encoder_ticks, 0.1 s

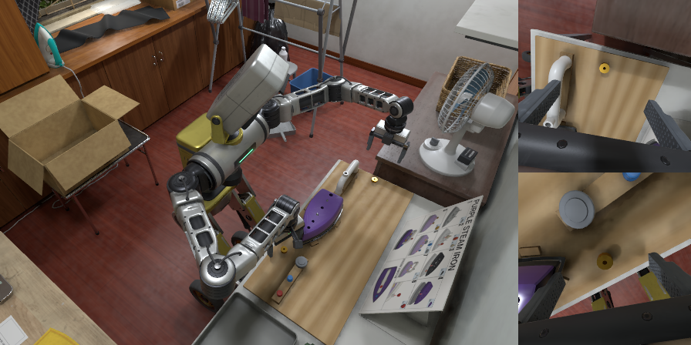R joints 91 35 -95 125 -92 85 -69, 328 -88 56, 1 2 -100, -36 -93 -2, 110. L joints 96 64 -81 86 92 -105 -69, 462 394 171, 0 0 -100, 100 -2 0, 110. Torso joints 329. Base. Camera 602 -630 1065, -39 56 -74, 82 57 0
3079,2449,971,3468,996,3019,1260,110,3144,2775,1132,3024,3091,852,1264,110,329,0,0,2048

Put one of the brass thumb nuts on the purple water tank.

3078,2438,966,3455,999,3025,1259,70,3144,2774,1132,3022,3091,851,1263,110,329,0,0,2048
